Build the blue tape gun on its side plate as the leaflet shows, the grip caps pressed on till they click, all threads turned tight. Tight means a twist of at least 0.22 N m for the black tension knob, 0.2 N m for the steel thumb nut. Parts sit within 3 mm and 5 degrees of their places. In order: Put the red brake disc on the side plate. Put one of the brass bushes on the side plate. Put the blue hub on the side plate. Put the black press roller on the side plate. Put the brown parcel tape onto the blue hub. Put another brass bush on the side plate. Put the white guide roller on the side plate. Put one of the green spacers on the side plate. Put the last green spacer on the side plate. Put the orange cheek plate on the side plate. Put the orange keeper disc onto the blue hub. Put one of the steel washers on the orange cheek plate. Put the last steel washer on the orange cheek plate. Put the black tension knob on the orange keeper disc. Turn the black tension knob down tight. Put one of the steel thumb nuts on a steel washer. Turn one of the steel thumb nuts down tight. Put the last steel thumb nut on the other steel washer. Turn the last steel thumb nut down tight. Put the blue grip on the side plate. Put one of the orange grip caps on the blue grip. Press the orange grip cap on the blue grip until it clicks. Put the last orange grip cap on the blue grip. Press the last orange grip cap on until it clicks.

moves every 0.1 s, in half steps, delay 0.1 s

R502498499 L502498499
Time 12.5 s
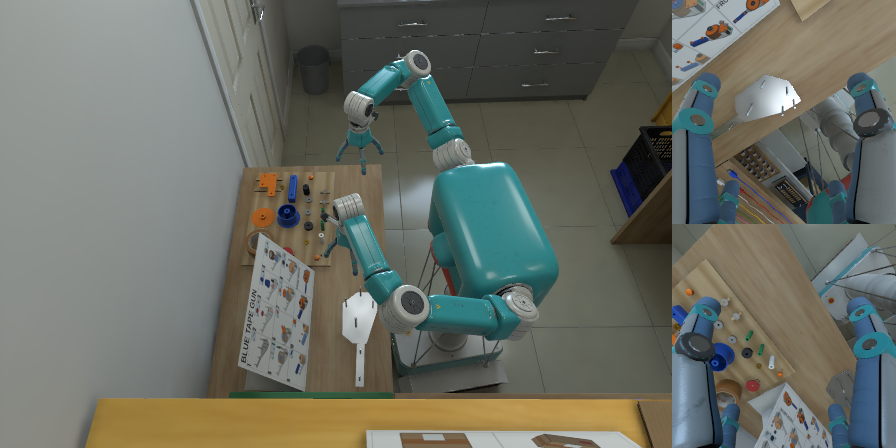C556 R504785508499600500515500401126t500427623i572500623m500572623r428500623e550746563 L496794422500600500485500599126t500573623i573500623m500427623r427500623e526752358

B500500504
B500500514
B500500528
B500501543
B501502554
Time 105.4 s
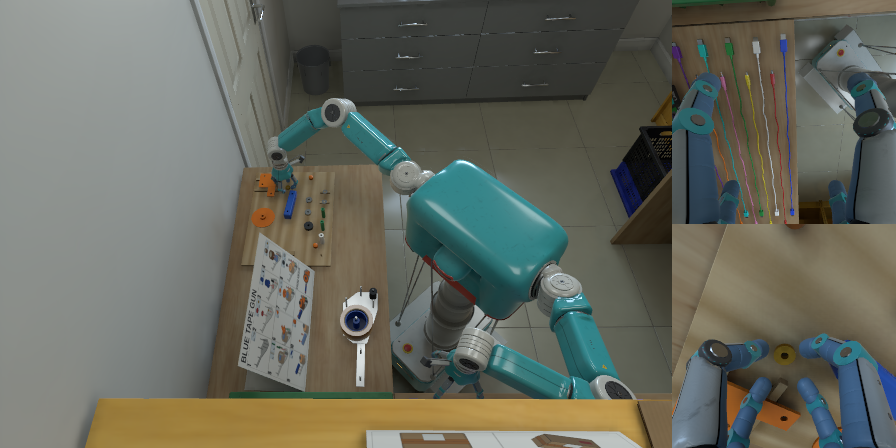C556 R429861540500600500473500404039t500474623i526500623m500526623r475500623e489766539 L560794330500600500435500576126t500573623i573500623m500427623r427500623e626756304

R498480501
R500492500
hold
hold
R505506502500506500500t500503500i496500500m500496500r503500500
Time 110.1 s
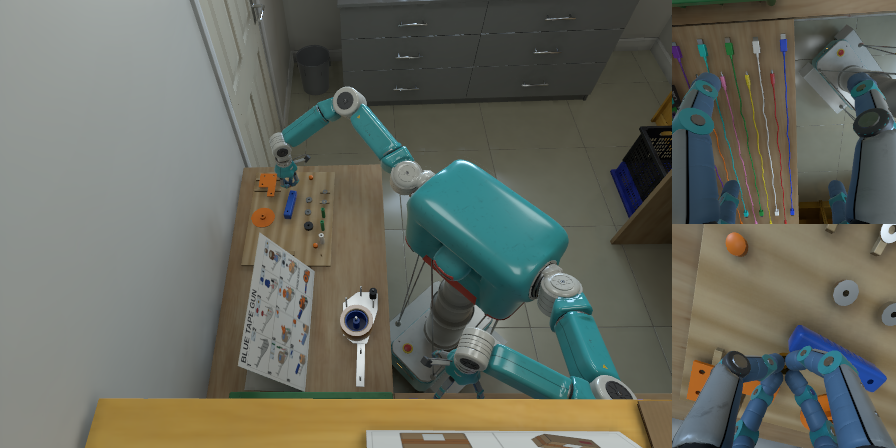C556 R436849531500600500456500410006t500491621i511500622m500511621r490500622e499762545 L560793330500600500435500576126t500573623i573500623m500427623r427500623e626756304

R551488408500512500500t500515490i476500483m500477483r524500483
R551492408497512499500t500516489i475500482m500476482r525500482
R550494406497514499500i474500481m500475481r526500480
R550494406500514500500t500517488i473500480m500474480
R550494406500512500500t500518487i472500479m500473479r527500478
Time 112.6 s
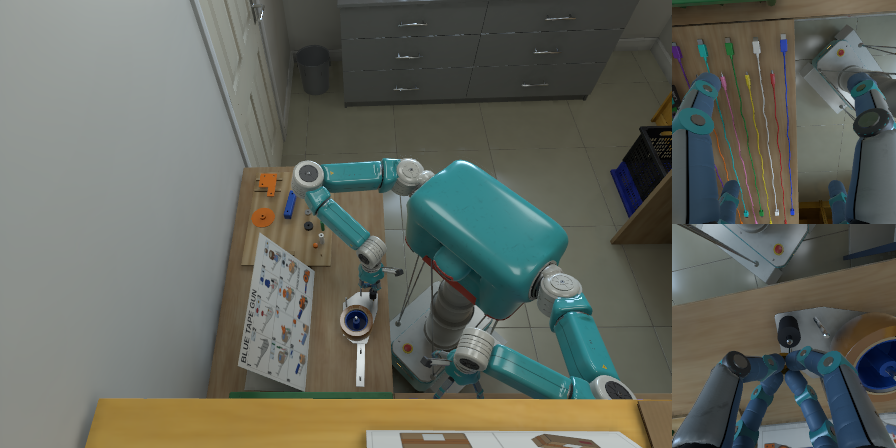C556 R511844419500600500415500447006t500491621i511500622m500510622r490500622e464770470 L560793330500600500435500576126t500573623i573500623m500427623r427500623e626756304

R504510498
hold
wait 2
R501498502
R499502503500502500500
R499506503
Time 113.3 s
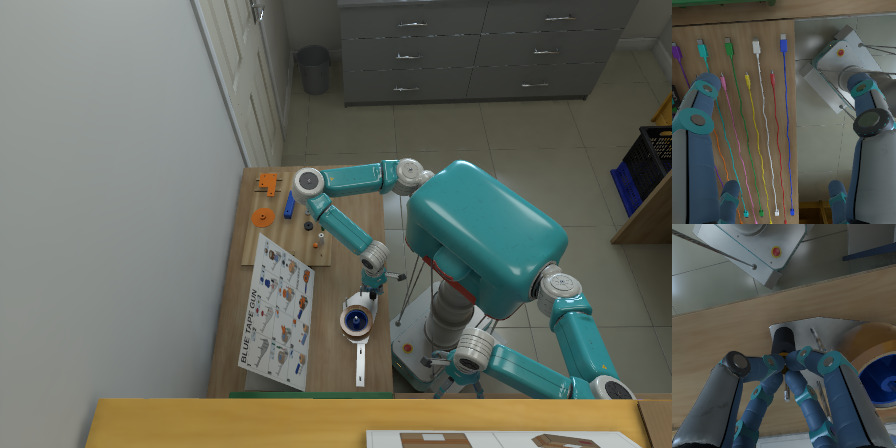C556 R513848417500600500415500448006t500491621i511500622m500510622r490500622e464773467 L560793330500600500435500576126t500573623i573500623m500427623r427500623e626756304

R499506503
R501504502
R500504500
R502506499
R503508501
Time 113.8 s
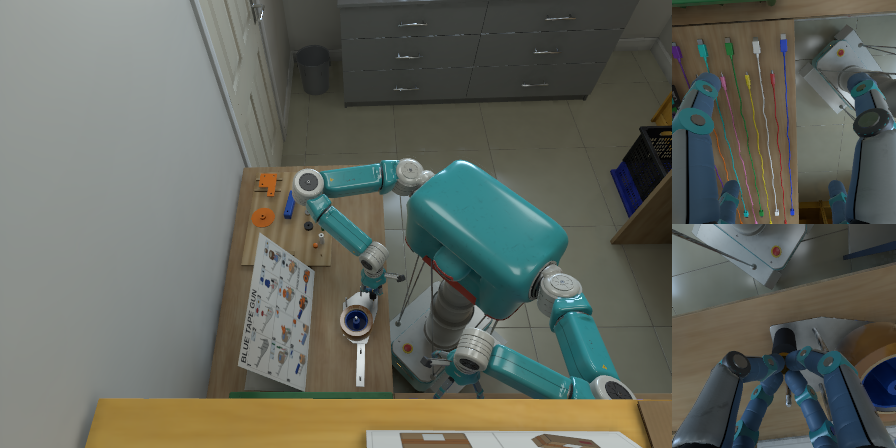C556 R512850418500600500414500448006t500491621i511500622m500510622r490500622e464774467 L560793330500600500435500576126t500573623i573500623m500427623r427500623e626756304

R501508502
R501506502
R501504502
hold
hold
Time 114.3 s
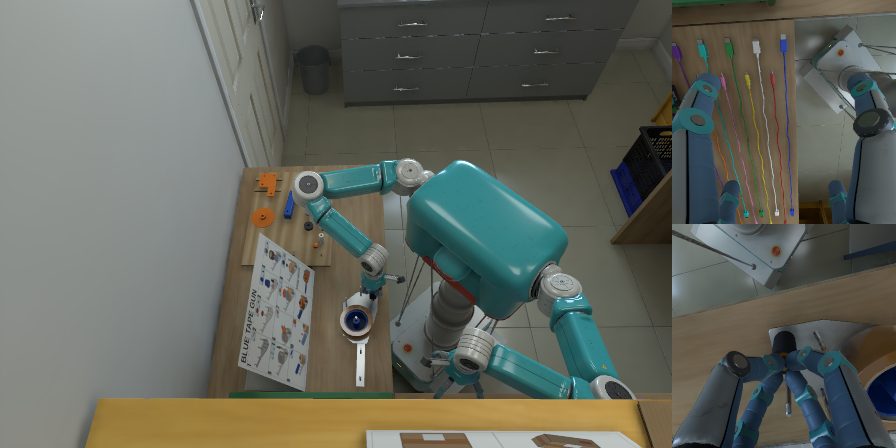C556 R512852418500600500414500448006t500491621i511500622m500510622r490500622e464776467 L560793330500600500435500576126t500573623i573500623m500427623r427500623e626756304

hold
R501498502500498500500t500524479i465500466m500465466r535500465
Rt500511491i479500484m500479484r521500484
Rt500494500i501500498m500502498r498500498
R501494502t500487503i510500502m500511502r489500502
R499476503500496500500t500485503i512500502m500513502r487500502
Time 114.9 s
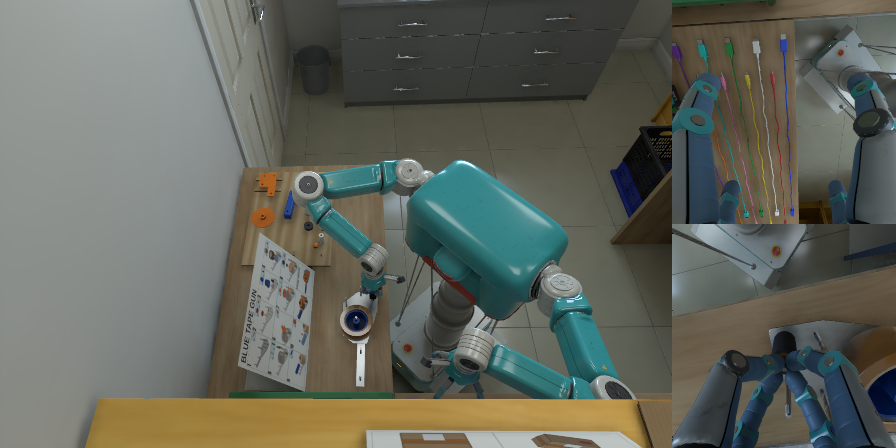C556 R512852418500600500415500448007t500491620i511500621m500511621r489500621e464776467 L560794330500600500435500576126t500573623i573500623m500427623r427500623e626756304

R494456505500490500500t500490503
R476450519500480500500t500497500i505500501m500505501r495500501
R457456534500470500500t500501500i501500500r499500500e500460568
R441470547500464500500m500499500
R435486552500462500500
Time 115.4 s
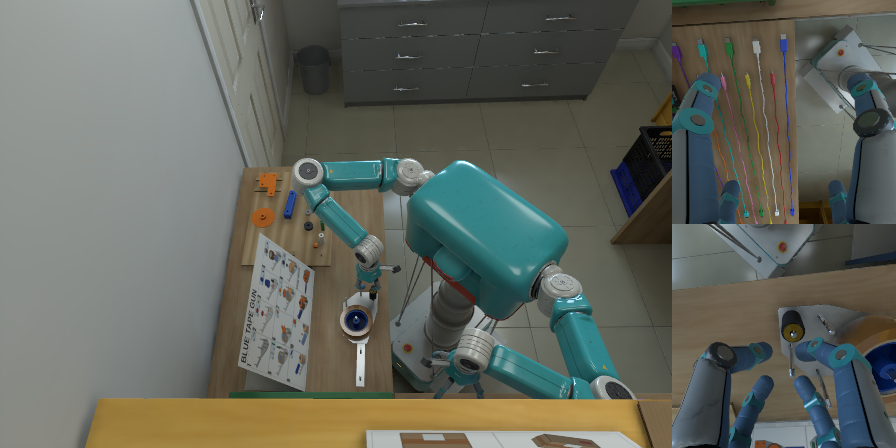C556 R507843422500600500423500436031t500478623i522500623m500522623r478500623e464769476 L560793330500600500435500576126t500573623i573500623m500427623r427500623e626756304

R435494557500462500500
R437498560500462500500
R441498565500462500500
R445498567500464500500
R449498572500464500500
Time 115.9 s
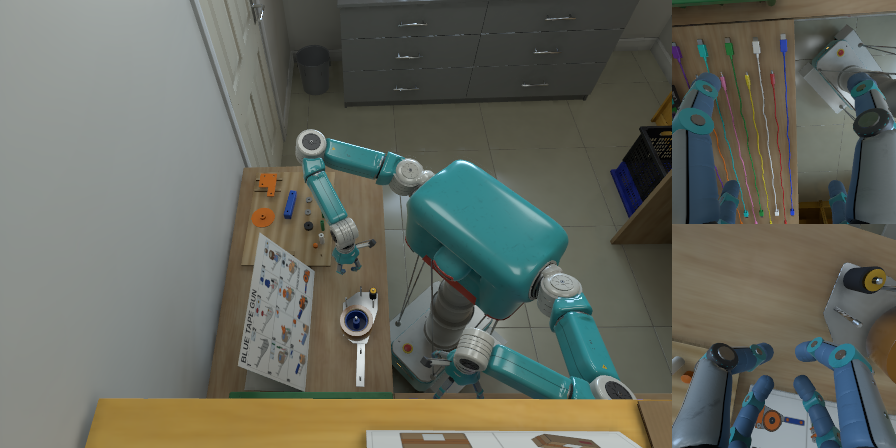C556 R489842437500600500450500413030t500478623i522500623m500521623r478500623e467766503 L560794330500600500435500576126t500573623i573500623m500427623r427500623e626756304

R453498574500462500500
R457496577500460500500
R459498576500462500500
R460500575500462500500
R462502574498464501500
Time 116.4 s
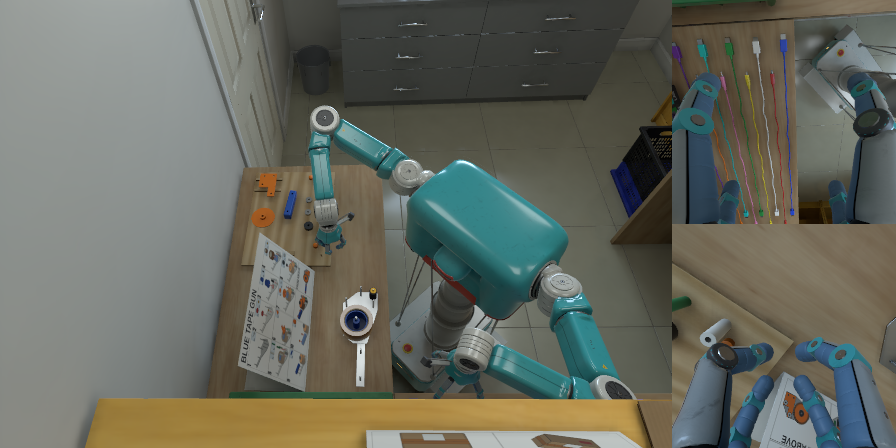C556 R476842457500600500482500402029t500479623i522500623m500521623r478500623e479764526 L560793330500600500435500576126t500573623i573500623m500427623r427500623e626756304

R466510570500466500500
R473520557501470502500
R483526536501476502500
R490528519500482500500
R497518508500490500500
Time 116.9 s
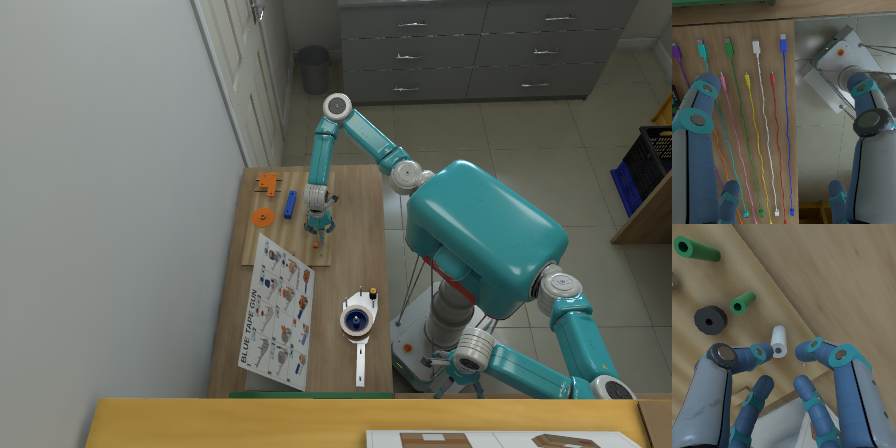C556 R468846473500600500511500401029t500479623i522500623m500521623r478500623e488763537 L560793330500600500435500576126t500573623i573500623m500427623r427500623e626756304

hold
hold
hold
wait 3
R499496498
hold
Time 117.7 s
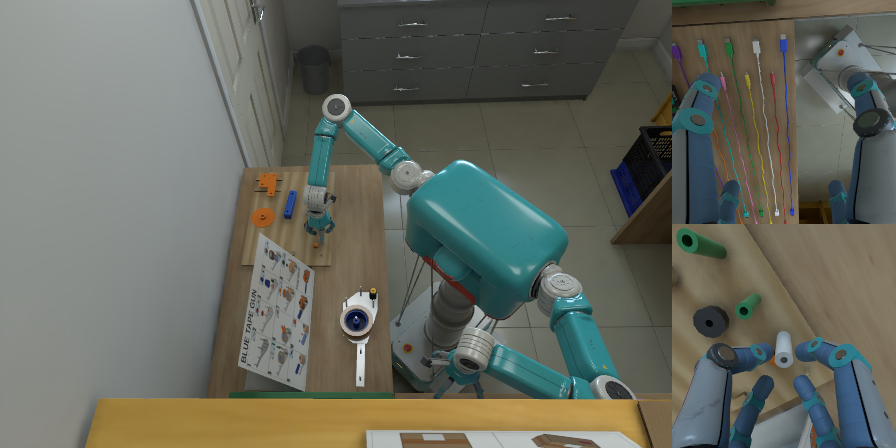C556 R467848474500600500515500401029t500478623i522500623m500521623r478500623e488763536 L560793330500600500435500576126t500573623i573500623m500427623r427500623e626756304

hold
hold
R501510502
R501522502
R501526502
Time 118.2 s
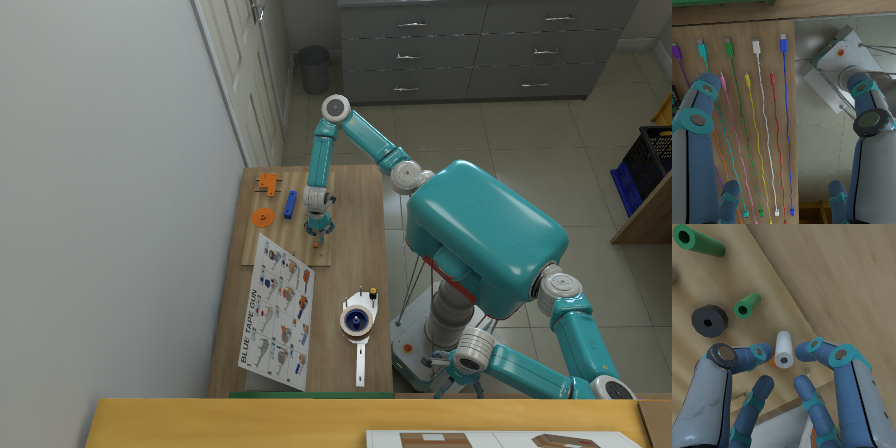C556 R467850474500600500516500401029t500479623i522500623m500521623r478500623e487764536 L560793330500600500435500576126t500573623i573500623m500427623r427500623e626756304

R501522502
R503512501
hold
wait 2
Rt500505500i496500500m500495500r505500500
hold
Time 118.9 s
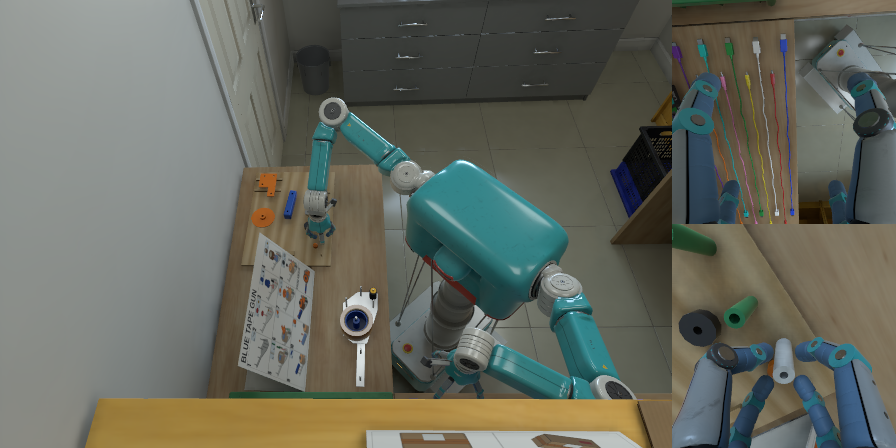C556 R467854474500600500515500401029t500478623i522500623m500521623r478500623e486765535 L560793330500600500435500576126t500573623i573500623m500427623r427500623e626756304

R500498500t500505500i496500500
Rt500505500i495500500m500495500r505500500
Rt500505500m500495500r505500500
Rt500505500i495500500m500495500r505500500
Ri495500500m500497500r505500500
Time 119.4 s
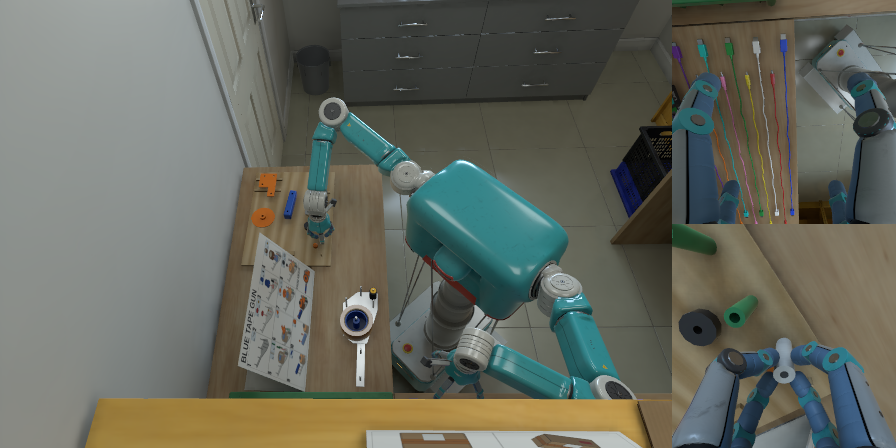C556 R467854474500600500515500401016t500486623i516500623m500515623r484500623e485765535 L560793330500600500435500576126t500573623i573500623m500427623r427500623e626756304

Rt500500499i495500500m500500499r501500500
Rt500502499i499500500m500497499r502500499
Rt500508496i492500495m500489495r510500495
Rt500513494i485500491m500482491r517500491
Rt500515492i481500488m500478488r521500488
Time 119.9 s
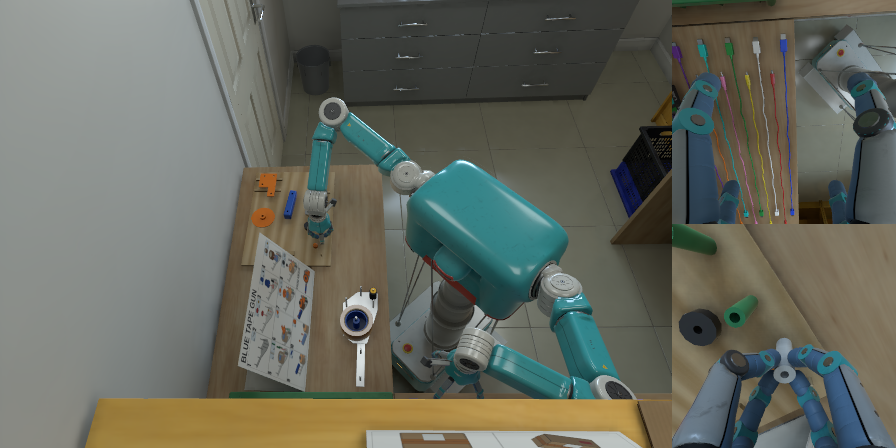C556 R467854474500600500515500401013t500487623i513500623m500514624r486500623e485765535 L560793330500600500435500576126t500573623i573500623m500427623r427500623e626756304

Ri482500489m500479488
R501498502500498500500
hold
R500496500500500500500
R500486500500502500500
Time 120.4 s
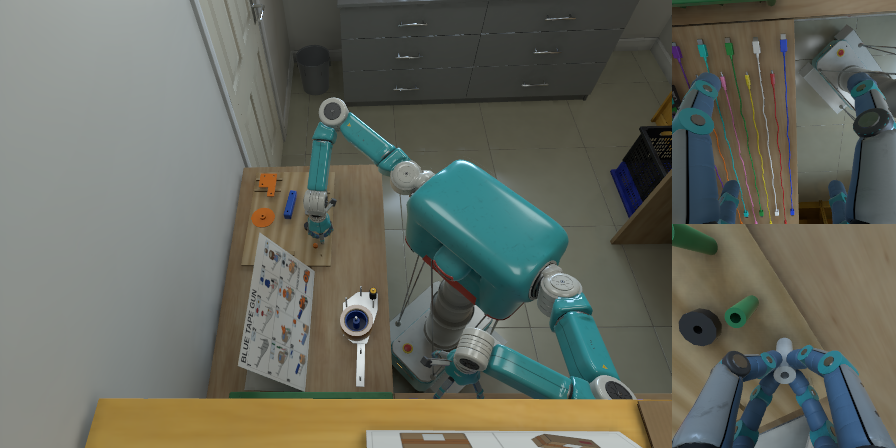C556 R467854474500600500516500401011t500489623i512500622m500513623r488500623e485765535 L560793330500600500435500576126t500573623i573500623m500427623r427500623e626756304

R502466499
R508448494500498500500
R515436481500494500500
R528440458500492500500
R544458434500488500500
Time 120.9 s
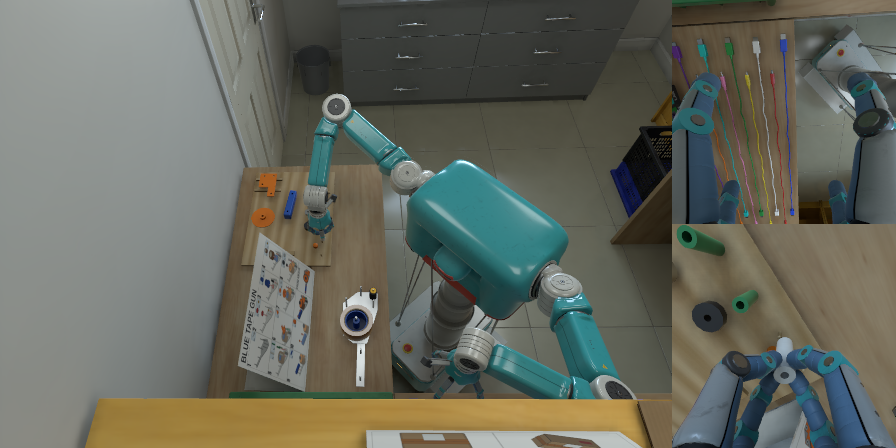C556 R469845472500600500517500402011t500489623i512500622m500513623r488500623e488763536 L560793330500600500435500576126t500573623i573500623m500427623r427500623e626756304

R555474419500486500500e450502443
R559482415500486500500
R558486413500486500500
R561488414500486500500
R560488412500486500500
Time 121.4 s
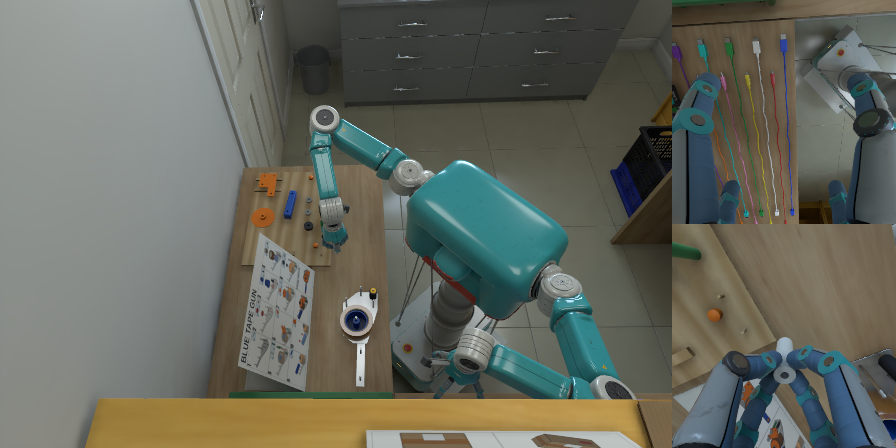C556 R483838451500600500529500404011t500489623i512500622m500513623r488500623e475763520 L560793330500600500435500576126t500573623i573500623m500427623r427500623e626756304

R560488412499486498500
R561488414499486498500e469498381
R559486415500486500500e481492377
R557488416498486501500e491496380
R555490419498488501500e501500389
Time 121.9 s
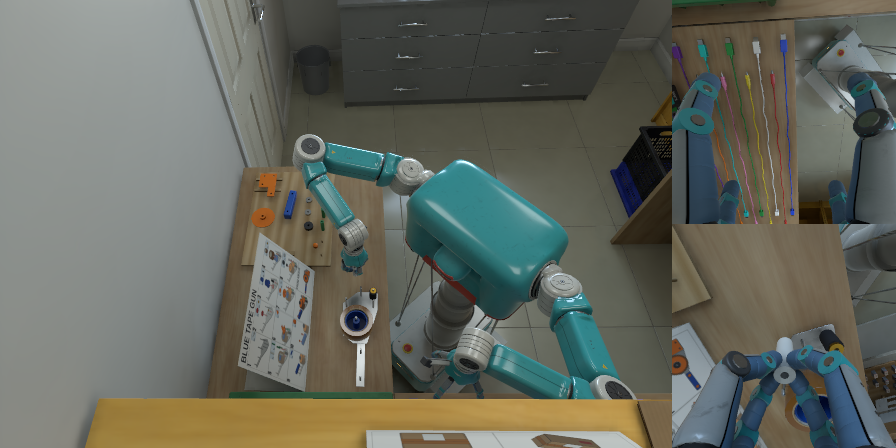C556 R499835427500600501542500409011t500489623i512500622m500513623r488500623e465763488 L560793330500600500435500576126t500573623i573500623m500427623r427500623e626756304

R548496432500490500500e506504404
R540506443500490500500e508506421
R531514456497492499500
R520522474497494499500
R510520488500496500500
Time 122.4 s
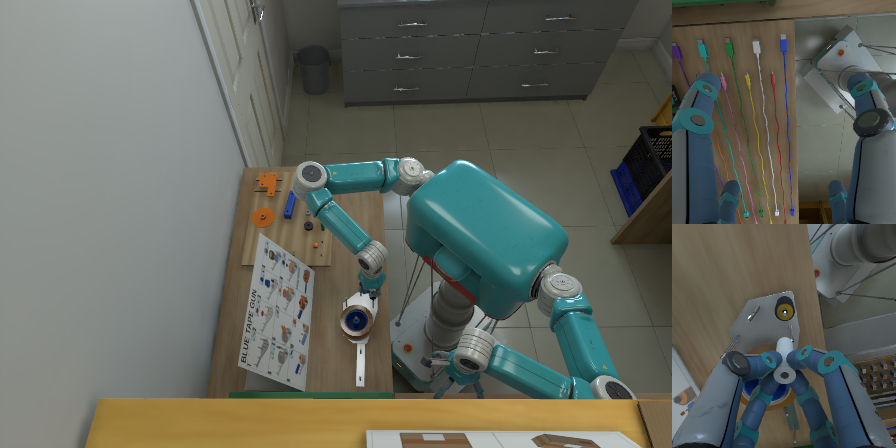C556 R511836410500600500550500414011t500489623i512500622m500513623r488500623e467765464 L560793330500600500435500576126t500573623i573500623m500427623r427500623e626756304

R504510498
hold
hold
hold
hold
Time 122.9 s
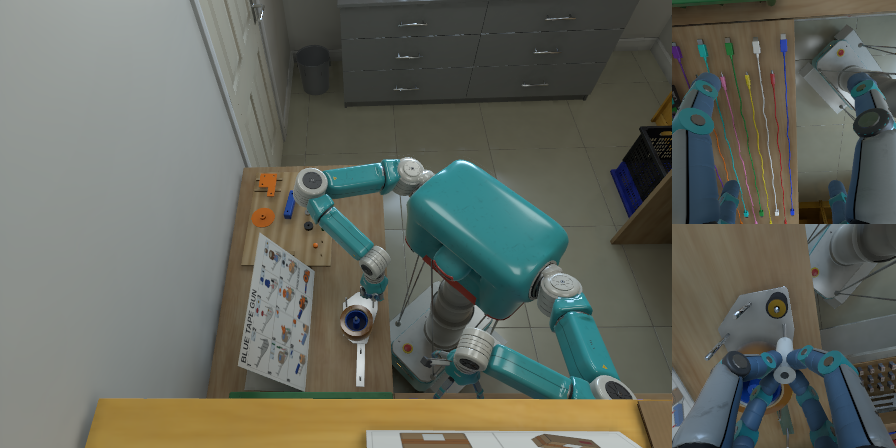C556 R512839408500600500552500414011t500489623i512500622m500513623r488500623e467767461 L560793330500600500435500576126t500573623i573500623m500427623r427500623e626756304

hold
R500502500
R500506500
R501506502
R501506502
R501506502
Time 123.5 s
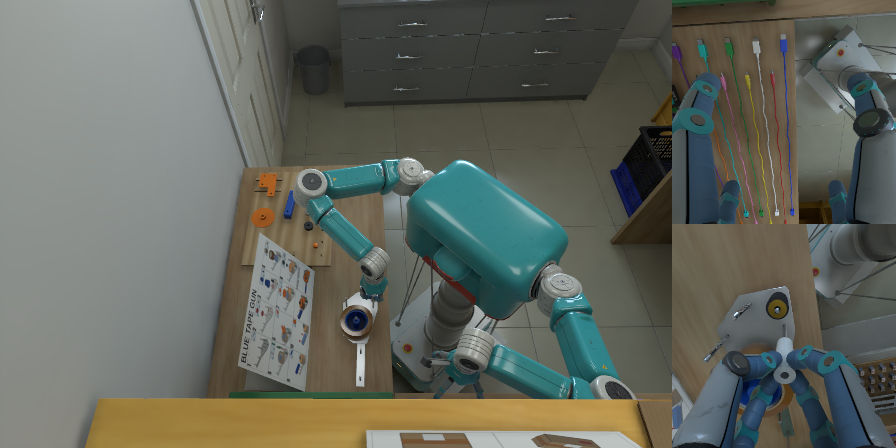C556 R512840408500600500552500414011t500489623i512500622m500513623r488500623e467768461 L560794330500600500435500576126t500573623i573500623m500427623r427500623e626756304

R501504502
R501502502
hold
hold
hold
R503518501
